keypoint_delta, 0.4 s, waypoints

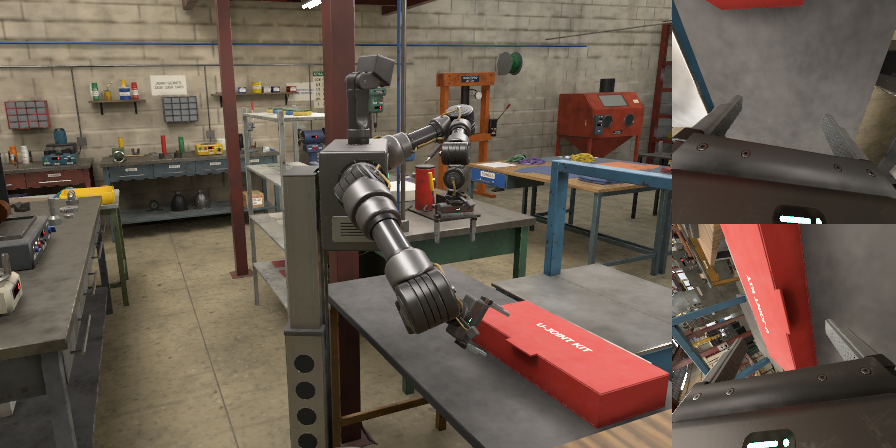R 390 617 1249, 78 56 29, -52 83 -20, 110. L 388 491 1702, 1 100 0, -99 1 -10, 110. Base. Camera 773, -1 25 97, 100 3 0

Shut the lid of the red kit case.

done
